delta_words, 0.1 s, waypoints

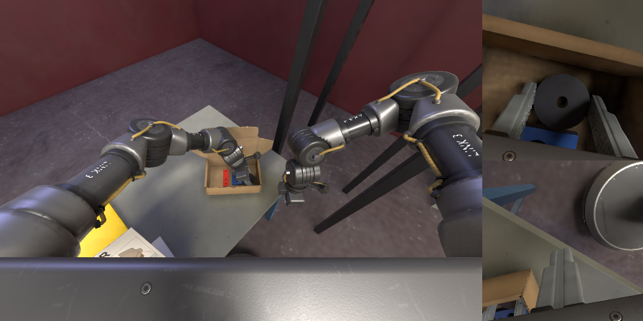R 168 624 250, 1 100 1, 1 1 -100, 0. L 36 740 401, 34 94 2, 5 0 -100, 55. Base. Head 0 56. Camera 765, 0 83 56, 100 0 0

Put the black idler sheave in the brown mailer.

R up 1 tipaway 0 open 1 L left 2 down 3 near 1 tipaway 0 open 6 B500500500 E495499
